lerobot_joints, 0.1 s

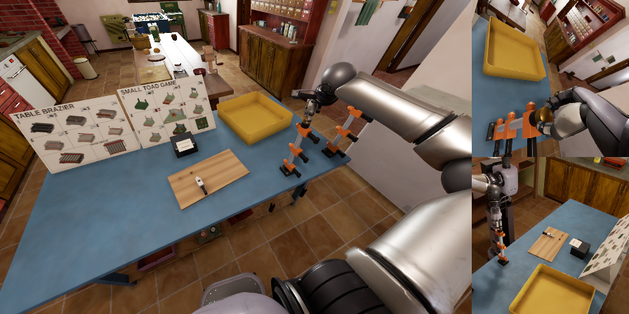R joints 154 66 35 92 -96 -71 53, 522 -398 323, -1 1 -100, 84 -55 -1, 23, tips 11 22 104, 21 57 106, 5 58 105, -8 34 48. Torso joints 828. Base. Head -15 49. Camera 126 -24 658, 64 -17 -75, -26 -97 0
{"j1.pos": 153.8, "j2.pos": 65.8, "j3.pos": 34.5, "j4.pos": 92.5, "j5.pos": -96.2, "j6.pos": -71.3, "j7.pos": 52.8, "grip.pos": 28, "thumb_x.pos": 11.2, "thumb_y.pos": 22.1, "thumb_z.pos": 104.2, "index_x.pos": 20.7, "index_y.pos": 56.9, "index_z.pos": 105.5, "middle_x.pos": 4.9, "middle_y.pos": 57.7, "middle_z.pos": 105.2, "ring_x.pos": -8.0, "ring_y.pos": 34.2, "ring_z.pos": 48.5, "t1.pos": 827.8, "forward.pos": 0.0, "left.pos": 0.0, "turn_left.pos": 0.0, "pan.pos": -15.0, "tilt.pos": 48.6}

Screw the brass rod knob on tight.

{"j1.pos": 148.2, "j2.pos": 52.2, "j3.pos": 32.3, "j4.pos": 87.0, "j5.pos": -95.3, "j6.pos": -84.6, "j7.pos": 88.8, "grip.pos": 10, "thumb_x.pos": 13.6, "thumb_y.pos": 36.4, "thumb_z.pos": 100.6, "index_x.pos": 19.3, "index_y.pos": 48.1, "index_z.pos": 103.5, "middle_x.pos": 5.4, "middle_y.pos": 51.9, "middle_z.pos": 103.3, "ring_x.pos": -8.0, "ring_y.pos": 35.0, "ring_z.pos": 47.8, "t1.pos": 827.8, "forward.pos": -0.1, "left.pos": -0.1, "turn_left.pos": 0.0, "pan.pos": -14.9, "tilt.pos": 48.6}
